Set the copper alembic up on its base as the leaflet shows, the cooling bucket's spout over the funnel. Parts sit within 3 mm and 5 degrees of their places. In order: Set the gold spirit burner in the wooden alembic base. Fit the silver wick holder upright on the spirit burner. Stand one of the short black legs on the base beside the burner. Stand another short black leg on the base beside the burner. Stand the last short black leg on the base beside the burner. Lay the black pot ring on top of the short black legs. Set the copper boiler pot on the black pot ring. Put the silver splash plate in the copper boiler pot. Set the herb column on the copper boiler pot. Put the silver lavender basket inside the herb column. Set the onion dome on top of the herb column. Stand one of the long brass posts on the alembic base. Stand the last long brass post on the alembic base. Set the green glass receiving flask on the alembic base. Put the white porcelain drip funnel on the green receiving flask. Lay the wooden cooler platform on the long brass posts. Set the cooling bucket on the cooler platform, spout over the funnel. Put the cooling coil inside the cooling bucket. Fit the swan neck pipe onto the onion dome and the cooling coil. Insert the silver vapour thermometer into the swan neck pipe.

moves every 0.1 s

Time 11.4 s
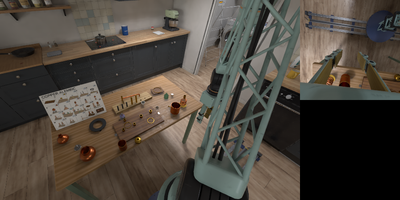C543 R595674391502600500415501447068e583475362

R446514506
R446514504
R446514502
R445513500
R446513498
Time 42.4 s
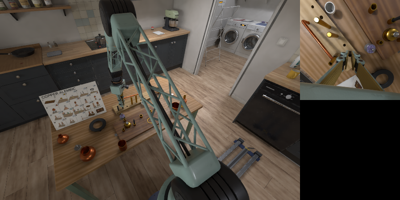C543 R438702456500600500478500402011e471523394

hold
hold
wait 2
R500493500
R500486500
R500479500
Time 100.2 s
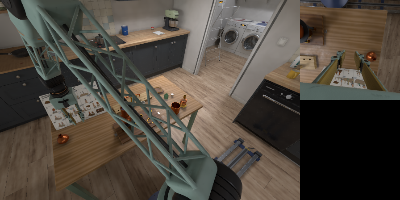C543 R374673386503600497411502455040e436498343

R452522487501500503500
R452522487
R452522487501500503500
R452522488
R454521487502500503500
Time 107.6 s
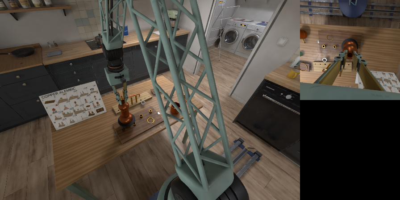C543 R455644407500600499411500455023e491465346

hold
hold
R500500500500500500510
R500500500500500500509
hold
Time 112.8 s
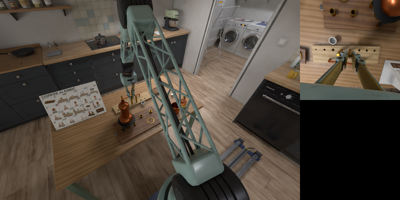C543 R459690469500600500411500455015e487517398

R500476500
R502472496
R506469490
R513474479
R519484468
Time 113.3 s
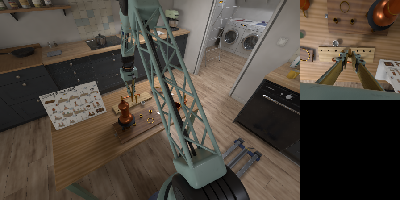C543 R463676463500600501411500455015e490504390

R524491460
R527492456
R529493454
R528495454
R526499458
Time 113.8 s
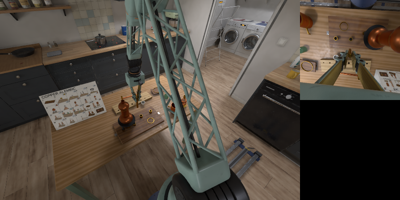C543 R475673442499600502411500455015e498489380

R522504464
R516514474
R510522483
R505522493
R502514498
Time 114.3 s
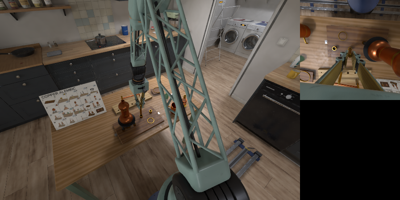C543 R483681429500600500411500455015e499489380

R500506500
hold
hold
hold
hold
R500502500
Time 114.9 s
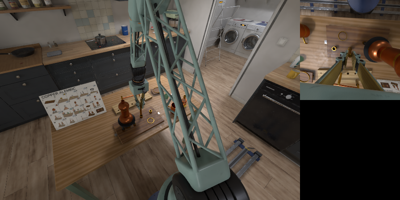C543 R483682429500600500411500455015e499490381

R500505500
R500507500
R500508500
R500510500
R500512500
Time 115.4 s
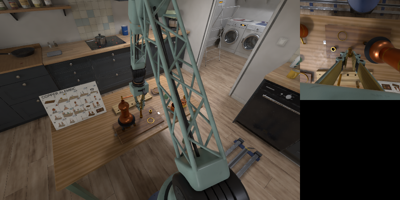C543 R483686429500600499411500455015e498493384

R500511500
R500510500
R500507500
R500504500
hold
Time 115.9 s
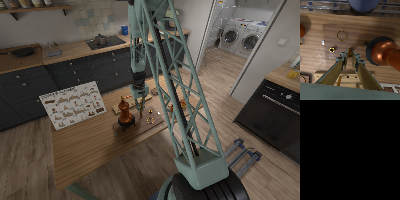C543 R483690429500600500411500455015e497497386

hold
R500500500500500500510
R500500500500500500509
hold
hold
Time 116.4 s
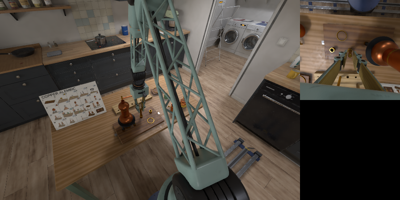C543 R483690429500600500411500455024e497497386

hold
hold
R500493500
R500484500
R500472500
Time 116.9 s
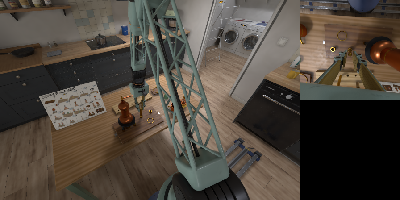C543 R483687429500600500411500455024e498494384

R499466502
R497467512
R494473522500500500508
R490488534
R487501542
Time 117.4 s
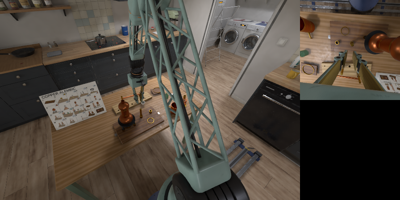C543 R480673440500600500411500455024e500487379

R485511549
R485513552500500500500
R485514552
R485515551
R487512544
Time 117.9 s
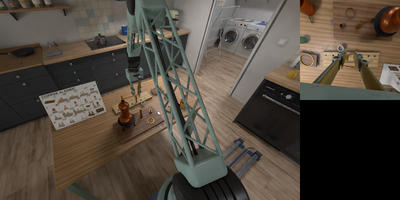C543 R472679467501600497411499455032e497505393

R489510536
R492507525
R495505516
R498502507
hold
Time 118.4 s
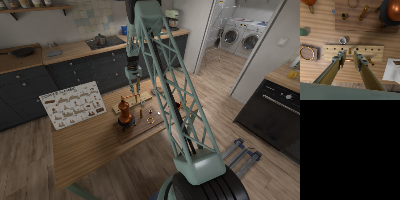C543 R470681476500600499411500455032e495513398

hold
hold
R500501500
hold
hold
R500504500
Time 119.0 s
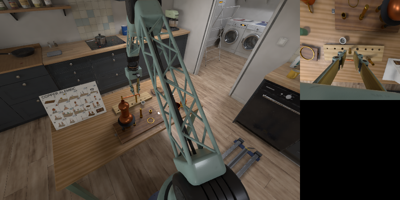C543 R470682476500600500411500455032e495513398

R500509500
R500517501
R500521501
R500521500
R500517499500500500477
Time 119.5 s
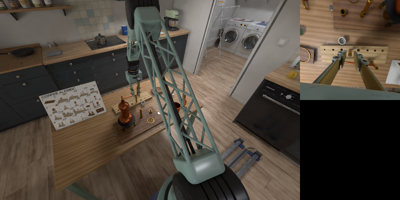C543 R470690476500600499411500455032e494518401

R500510499
R500507500
hold
R500501500
hold
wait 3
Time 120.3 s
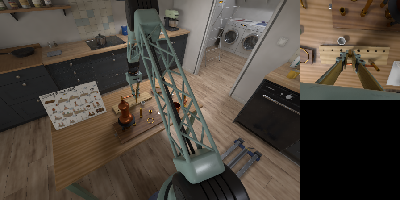C543 R470693476500600500411500455015e494520402

R500494500
R500487500
R500479500
R501476500
R505471496
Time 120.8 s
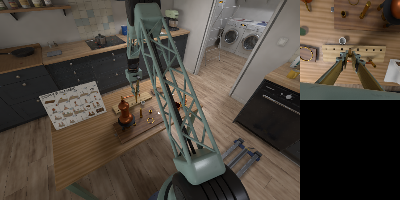C543 R470686476500600500411500455015e495515399

R510470490
R520476481
R529485472
R536491466
R538491463
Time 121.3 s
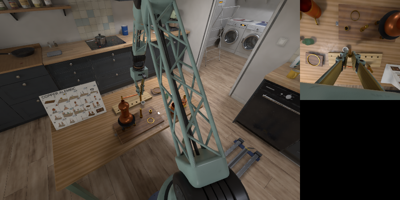C543 R484675463499600501411500455015e503500391

R539492462
R538493463
R535498466
R530503471
R522514479
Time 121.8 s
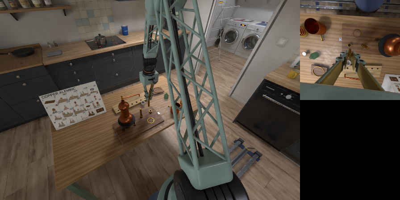C543 R501674445499600501411499455015e514488384

R515522486
R507522494
R502514498
R500506500
hold
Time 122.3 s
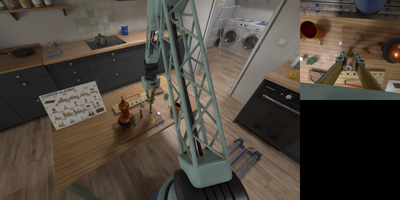C543 R504682442500600499411500455015e515493388

hold
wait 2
R500502500
R500505500
R500507500
R500508500
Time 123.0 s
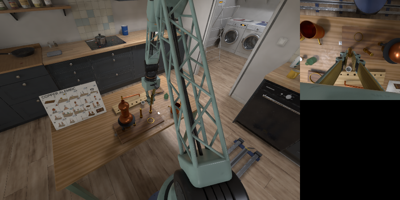C543 R504683442500600499411500455015e514494389

R500510500
R500513500
R500512500501500500500
R500509500
R500506500
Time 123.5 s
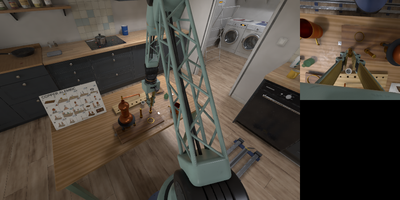C543 R504689442500600500411500455015e514498392

R500504500
R500502500
hold
hold
R500500500500500500510
R500500500500500500509
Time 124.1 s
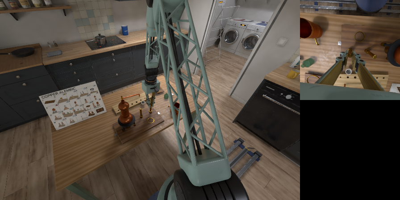C543 R504690442500600500411500455015e514499393

hold
hold
hold
hold
hold
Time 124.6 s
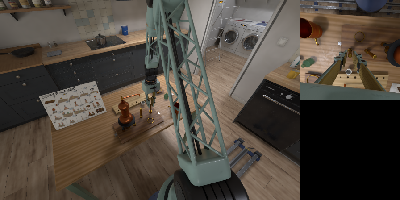C543 R504690442500600500411500455024e514499393

R500493500
R500484500
R500472500
R501466502
R507466509
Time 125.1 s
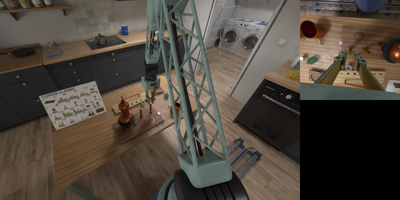C543 R504680442500600501411500455024e515491387

R514473519499500500540
R520490528
R525504534
R529515539
R531519541
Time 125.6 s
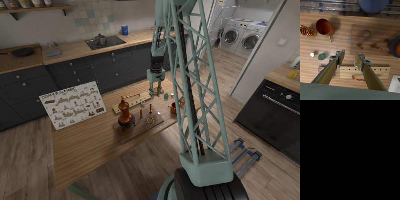C543 R514675455500600499411499454047e524494390

R531520542
R532520542
R532520542
R532520542
R531520543
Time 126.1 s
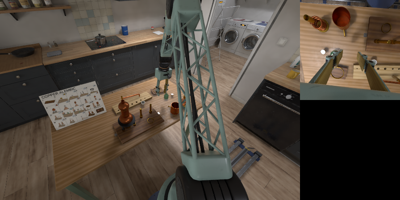C543 R533686479499600498411498455064e535512404

R530520541
R527518536
R522515529
R515510520
R509507512
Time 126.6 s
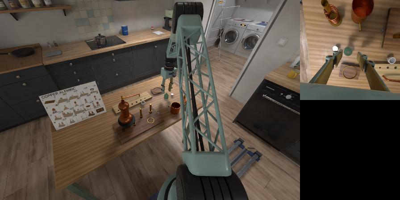C543 R545694496499600498411498455064e543527412

R504502506
hold
hold
hold
R500501500
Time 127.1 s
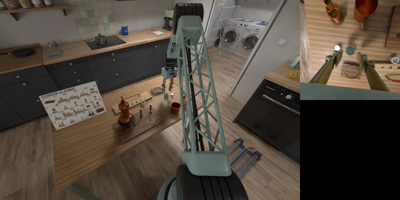C543 R547694497500600500411500455064e543528413

hold
hold
hold
R500504500
R500508499
R500516499
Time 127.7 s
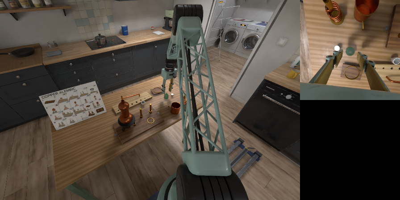C543 R547697497500600500411500455064e543529413

R500521500
R500524500
R500522500
R500519500
R500515500501500500476
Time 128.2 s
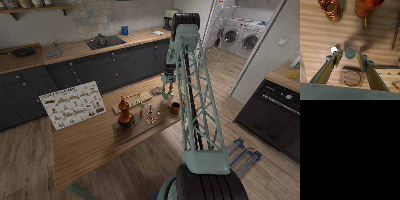C543 R547709497500600499411500455064e543537417

R500509500
R500505500
R500503500
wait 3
R500502500500500500490
hold
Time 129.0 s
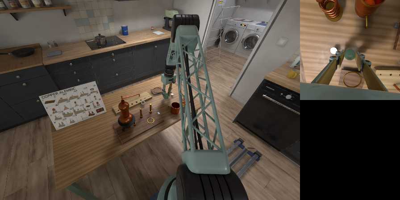C543 R547710497500600500411500455046e544538418

hold
R500496500
R500488499
R499475496
R498468491
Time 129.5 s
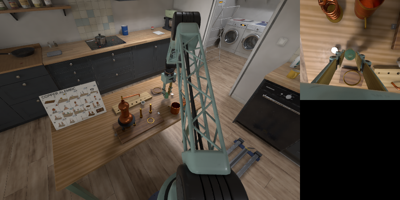C543 R546705496500600501411500455046e543534416

R496471479
R493480467
R490488457
R487490451
R485491449
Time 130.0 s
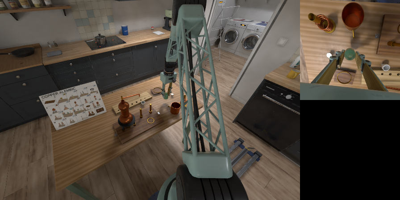C543 R543695481500600502411501455046e540515406

R483491450
R480492451
R478493452
R476492452
R474492454
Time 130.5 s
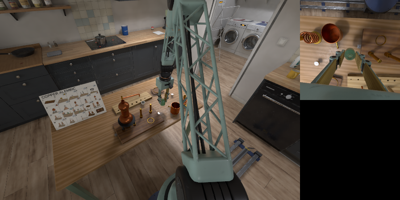C543 R531690452500600502411501455046e532501396

R473495455
R471499457
R469504458
R468507460
R468510464
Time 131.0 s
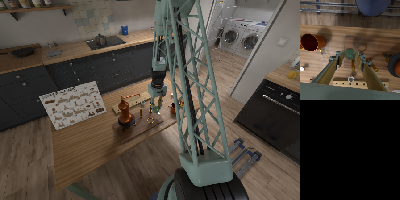C543 R515690429501600501411501455046e520494390

R471513468
R478519477
R486523486
R494521495
R498514498
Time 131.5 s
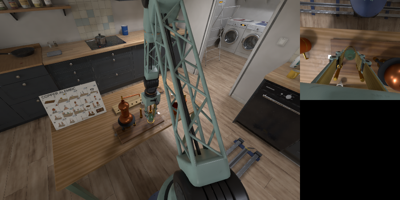C543 R504700418500600500411500454046e510500393

R500506500
hold
hold
hold
hold
R500503500
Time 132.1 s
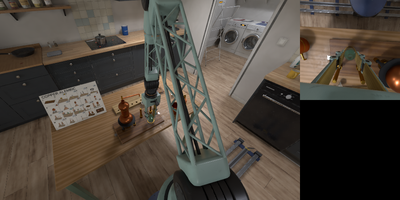C543 R504702419500600500411500455046e510502394

R500506500
R500507500
R500507500
R500505500
R500504501
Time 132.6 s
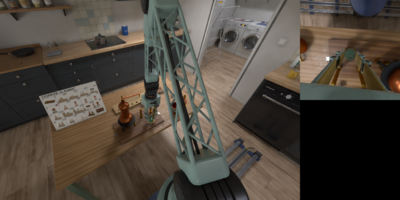C543 R504705418500600500411500455046e509505396

hold
hold
hold
R500500500500500500510
hold
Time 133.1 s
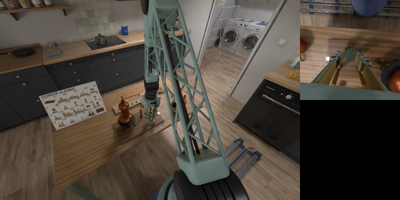C543 R504705419500600500411500455046e509505396

hold
hold
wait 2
R500493500
R500485500
R500475499
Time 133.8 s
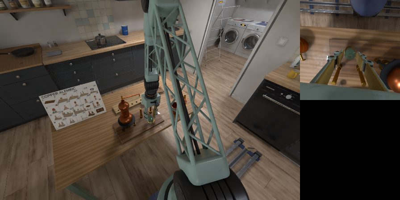C543 R504702419500600500411500455056e510502394

R500469500
R499464504
R497463509
R492466520499499500500
R488471531499498500500
